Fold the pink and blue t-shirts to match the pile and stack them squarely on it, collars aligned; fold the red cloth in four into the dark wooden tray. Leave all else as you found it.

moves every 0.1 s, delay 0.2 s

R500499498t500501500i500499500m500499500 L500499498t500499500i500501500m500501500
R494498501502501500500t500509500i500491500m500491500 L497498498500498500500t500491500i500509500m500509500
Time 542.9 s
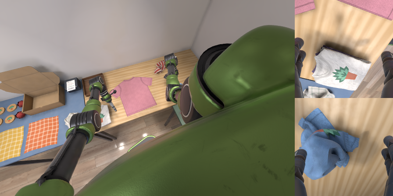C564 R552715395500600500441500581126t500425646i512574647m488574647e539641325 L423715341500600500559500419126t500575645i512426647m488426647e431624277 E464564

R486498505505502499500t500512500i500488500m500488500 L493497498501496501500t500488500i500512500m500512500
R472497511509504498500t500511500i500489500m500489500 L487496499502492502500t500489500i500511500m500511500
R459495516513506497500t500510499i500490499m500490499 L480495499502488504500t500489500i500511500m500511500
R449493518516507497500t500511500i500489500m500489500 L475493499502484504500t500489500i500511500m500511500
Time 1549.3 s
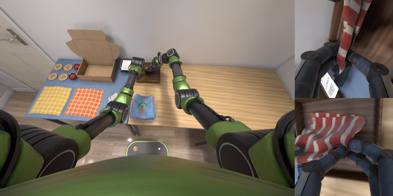C563 R512684413477593528597523501000t500498645i512516643m488510648e549627312 L486685412501565576514575436000t500507645i512495647m488495647e459637297 E500563

R502512488497500499500 L498511488496499500500
R502512488497500499500 L498511489496499500500
R502513489497500499500 L498511489496500501500
R502514489496500499500 L498511489496500501500
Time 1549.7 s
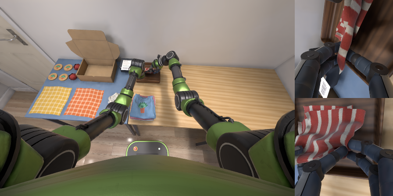C563 R512688409477594524597523500000t500498645i512516643m488510648e549628310 L486688408501568573514572433000t500507645i512495647m488495647e459638296 E500563

R502514489496500499500 L497512490496500501500
R502514490496500499500 L497512490497500500500
R502512491 L497510492497500500500
R502510493498500500500 L498508493
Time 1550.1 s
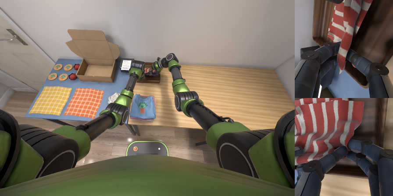C563 R512692406478595520597523499000t500498645i512516643m488510648e549629310 L486692405500571570514569429000t500507645i512495647m488495647e459638295 E500563

L498504496i500524486
hold
hold
hold
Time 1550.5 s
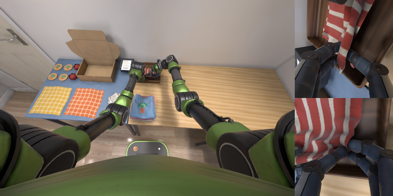C563 R511695405477596518597524499000t500498645i512516643m488510648e549629310 L486694404501573569514568428000t500506645i512494647m488494647e459639295 E500563

L499500500498499500500t500475484i500520488m500520489
L500498502497499500500t500493494i500504496m500504496
L500497503497499500500t500515499i500485499m500485499
L499496504497499500500t500521501i500478500m500478500
L499496503t500525501i500476500m500476500
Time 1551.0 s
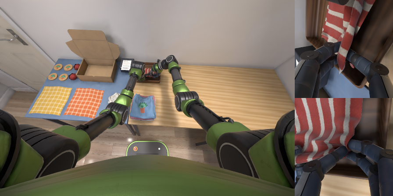C563 R512695405477596518597524498000t500498645i512516643m488510648e549629310 L487694404500574567514566426000t500507645i512494647m488494646e459638297 E500563

R500500498500500499500 L500498502497500500500t500522501i500486501m500486501
L500499501497500500500t500517500i500495500m500495500
L500499502497500500500t500512500
L499499502497500500500i500501500
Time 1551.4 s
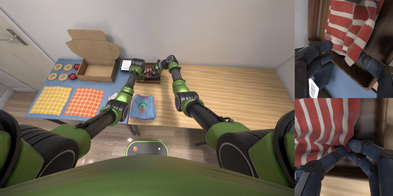C563 R512696405478596518597523498000t500499645i512516643m488511648e549629309 L486693406500576565514564425038t500527645i512472646m488472646e460636300 E500563

L499498502497500500500m500501500
L499497502t500501501
L500496503498500500500t500498501
L500496503498500500500t500493501
